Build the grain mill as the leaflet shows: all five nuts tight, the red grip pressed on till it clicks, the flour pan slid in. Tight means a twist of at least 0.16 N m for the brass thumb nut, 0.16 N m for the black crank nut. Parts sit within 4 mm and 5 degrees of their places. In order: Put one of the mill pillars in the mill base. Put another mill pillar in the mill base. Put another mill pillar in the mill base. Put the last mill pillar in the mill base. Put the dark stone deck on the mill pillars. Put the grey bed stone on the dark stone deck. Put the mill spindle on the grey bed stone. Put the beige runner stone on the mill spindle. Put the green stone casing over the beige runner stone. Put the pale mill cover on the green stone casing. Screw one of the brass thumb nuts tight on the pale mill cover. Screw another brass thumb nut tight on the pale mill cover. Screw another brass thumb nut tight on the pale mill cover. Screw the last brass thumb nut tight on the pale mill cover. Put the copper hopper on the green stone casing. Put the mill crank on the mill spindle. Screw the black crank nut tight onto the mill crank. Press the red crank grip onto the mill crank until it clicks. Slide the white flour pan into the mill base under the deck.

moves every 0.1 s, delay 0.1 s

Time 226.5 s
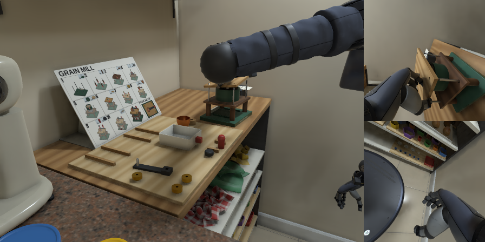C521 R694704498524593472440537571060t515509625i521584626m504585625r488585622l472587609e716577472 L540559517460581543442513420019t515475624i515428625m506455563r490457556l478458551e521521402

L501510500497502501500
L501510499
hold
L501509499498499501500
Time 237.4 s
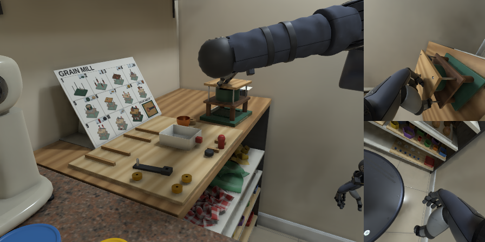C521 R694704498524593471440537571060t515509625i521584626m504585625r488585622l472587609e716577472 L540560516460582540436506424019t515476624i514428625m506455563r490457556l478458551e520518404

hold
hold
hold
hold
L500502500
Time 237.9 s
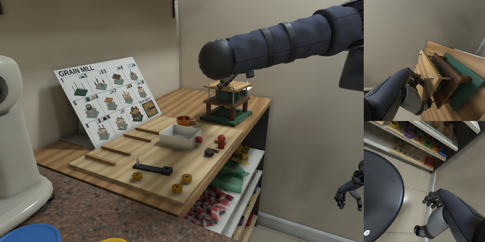C521 R694704498524593471440537571060t515509625i521584626m504585625r488585622l472587609e716577472 L540562516460582540436506424019t515476624i514428625m506455563r490457556l478458551e520519404

L500504500
L501503499
L501501499
hold
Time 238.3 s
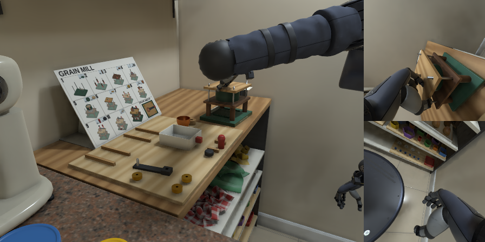C521 R694704498524593471440537571060t515509625i521584626m504585625r488585622l472587609e716577472 L540563516460582540436506424019t515476624i514428625m506455563r490457556l478458551e520519404

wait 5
Lt500488497i502513497
Lt499500500i500501500
Lt500501500i500498500
Lt500502500i500497500
Lt500503500i500497500
Lt500507500i500495500m500501503r500501502l500501501
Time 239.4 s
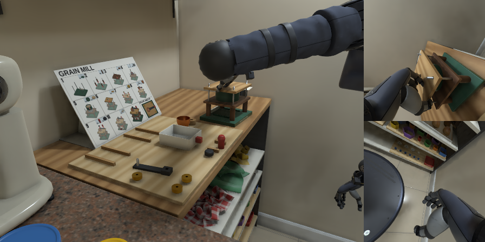C521 R694704498524593471440537571060t515509625i521584626m504585625r488585622l472587609e716577472 L540563516460582540436506424023t515479624i514425625m506455563r490457556l478458551e520519404

Li501496500m500501507r500500504l501503503
Lt500504500m500502507r500501505l501502505
Lm500500507r500501503l500501503
Lm500500505r500503504l500500502
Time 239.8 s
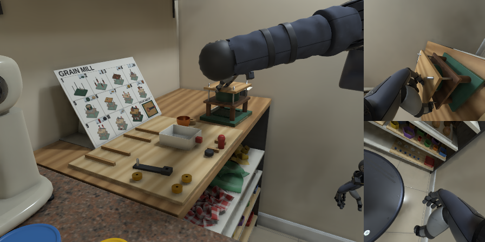C521 R694704498524593471440537571060t515509625i521584626m504585625r488585622l472587609e716577472 L540563516460582541436506424030t515484624i515421625m506457570r490458561l479461555e520519403

Lr500502503l500500502
Li501499500r500502503
Lr500500502
Lr500500502l501500502
L500496500
L501488500
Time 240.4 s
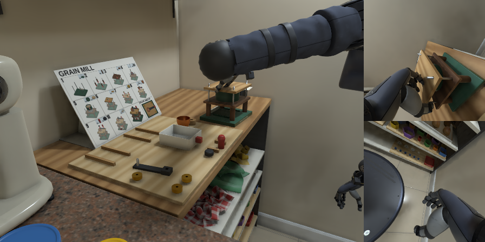C521 R694704498524593471440537571060t515509625i521584626m504585625r488585622l472587609e716577472 L540563516460582541436507424031t515485624i515421625m506457574r490460565l478461557e520519403

L501477500l500500501
L500466500i499501500l500500501
L500461500
L500460500
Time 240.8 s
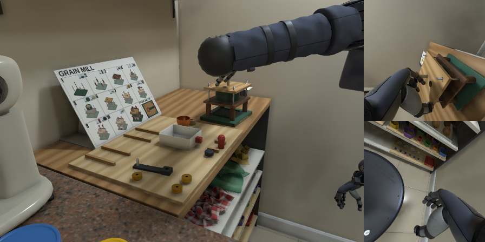C521 R694704498524593471440537571060t515509625i521584626m504585625r488585622l472587609e716577472 L540554516460582541436507424031t515485624i516421625m506457574r490460566l479461559e519516404

L500466500e498483504
L500475500
L500485500
L500494500
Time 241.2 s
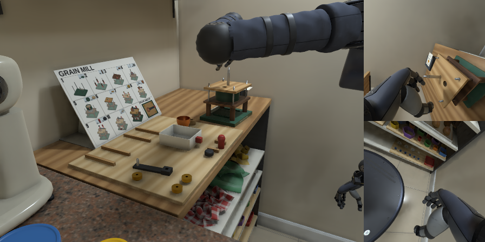C521 R694704498524593471440537571060t515509625i521584626m504585625r488585622l472587609e716576472 L540539516460582541436506424031t515485624i515421625m506457574r490460566l479461559e518509405

hold
hold
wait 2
Lt500503501i501496501m500500505
Lt500511502i503488502m499495523
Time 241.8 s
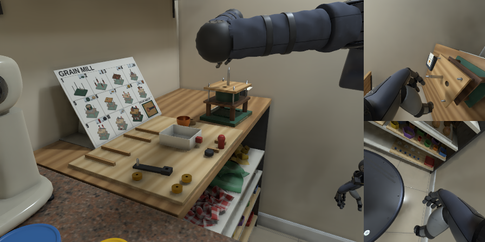C521 R694704498524593471440537571060t515509625i521584626m504585625r488585622l472587609e716576472 L540538516460582541436506424031t515485624i515421625m506457574r490460566l479461559e518509405

Lt500520500i506479500m499473543
Lt500523498i506479498m500448544
Lt500517498i506486498m501445528
Li504492498m502465508
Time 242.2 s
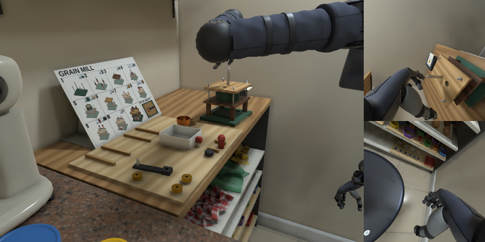C521 R694704498524593471440537571060t515509625i521584626m504585625r488585622l472587609e716576472 L540538516460582540436506424081t515506624i521399625m505422622r490460566l479461559e518509405

Lt500503499m501482500
Li501499500
hold
hold
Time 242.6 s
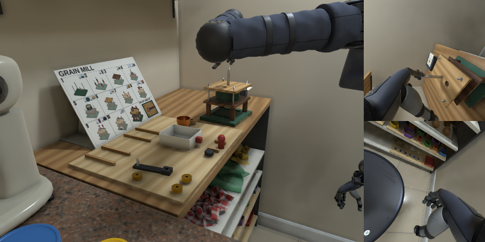C521 R694704498524593471440537571060t515509625i521584626m504585625r488585622l472587609e716576472 L540538516460582541436506424096t515512623i524394624m507394625r490460566l479461559e518509405

hold
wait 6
L498493496499497499500t500499500i500501500m500502500
L495487491498495498500t500491501i500506501m500505500
L488494479497492497500i500507501m500506500
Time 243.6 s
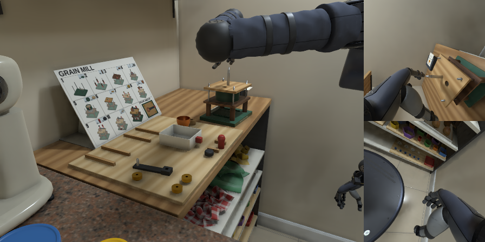C521 R694704498524593471440537571060t515509625i521584626m504585625r488585622l472587609e716576472 L540537515460583539437506423096t515512623i524395624m507394625r490460566l479461559e518508405

L482506466496489496500t500491501i500511500m500509500
L479517460496489495500t500492500i500511500m500513500
L478524460497490495500t500489500m500513500
L479526461497490495500t500492500i500506500m500512500
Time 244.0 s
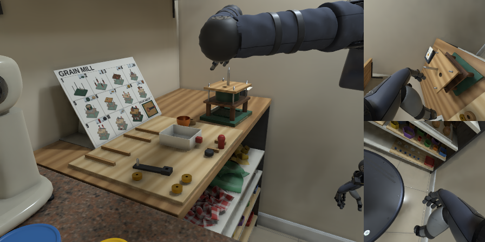C521 R694704498524593471440537571060t515509625i521584626m504585625r488585622l472587609e716576472 L533538502460587529449506414080t515501624i524407625m506404625r490460566l479461559e520507392

L480526461497491496500t500490500i500509500
L481525460497491496500i500511500m500505500
L481524458497490495500t500491500m500505500
L481523456497489495500t500496500i500505500m500505500
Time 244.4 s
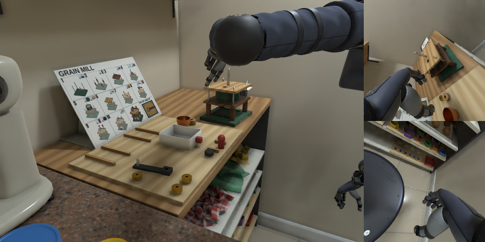C521 R694704498524593471440537571060t515509625i521584626m504585625r488585622l472587609e716576472 L525548487462590522460505408060t515491624i524416625m506416625r490460566l479461559e526506374

L482522456498490495500t500496500i500505500m500505500
L483520455498490494500t500497500m500505500
L484519455498489494500t500496500i500503500m500505500
L485518454498489494500t500496500e523488473
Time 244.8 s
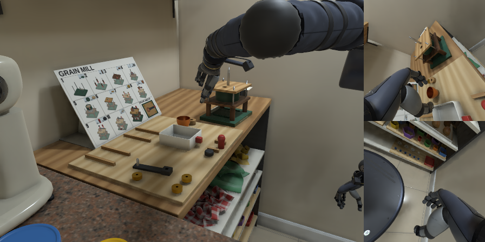C521 R694704498524593471440537571060t515509625i521584626m504585625r488585622l472587609e716576472 L517559465468594512477505403046t515484624i524424625m506422625r490460566l479461559e535501359

L485517453498489494500t500495500i500503500
L484515453498489495500t500499500i500501500
L485515452498489494500t500494500i500503500m500503500
L485514452499488494500t500501500i500499500m500500501
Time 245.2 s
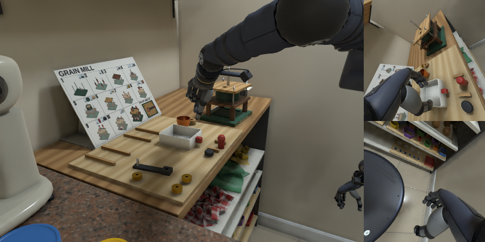C521 R694704498524593471440537571060t515509625i521584626m504585625r488585622l472587609e717577471 L511567444474597505494503400038t515480624i524427625m506426625r490460566l479461559e546495348

L485513452500487494500
L485511451500487494500m500499500
L485510450500487494500e521499486
L485508450500487494500
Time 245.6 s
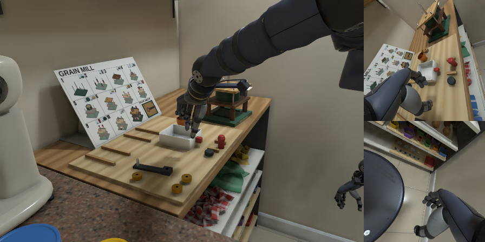C521 R694704498524593471440537571060t515509625i521584626m504585625r488585622l472587609e716577472 L504573423483599500514503401039t515480624i524426625m506426626r490460566l479461559e555490342

L486507450500486494500
L486508449500485494500
L486510451501485494500
L488517457501487494500
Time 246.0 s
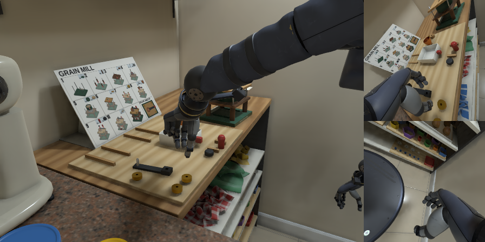C521 R694704498524593471440537571060t515509625i521584626m504585625r488585622l472587609e716576472 L499576403491600499532501405039t515481624i524426625m506426625r490460566l479461559e564491336

L490523465501489495500
L493523479501492497500
L497518491500496499500
L500510497
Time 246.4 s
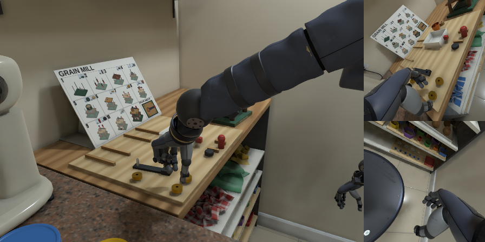C521 R694704498524593472440537571060t515509625i521584626m504585625r488585622l472587609e716576472 L495585385500600500550500413039t515481624i524426625m506426625r490460566l479461559e565495335

hold
hold
hold
hold
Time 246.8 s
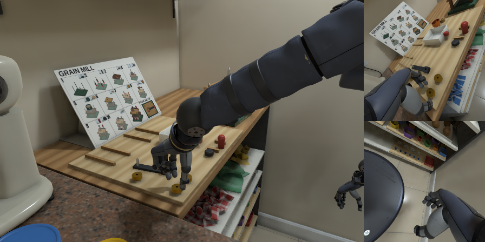C521 R694704498524593471440537571060t515509625i521584626m504585625r488585622l472587609e716576472 L495587385500600500550500414039t515481624i524426625m506426625r490460566l479461559e564496336

hold
L500500501
hold
L500500501
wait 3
L500505502
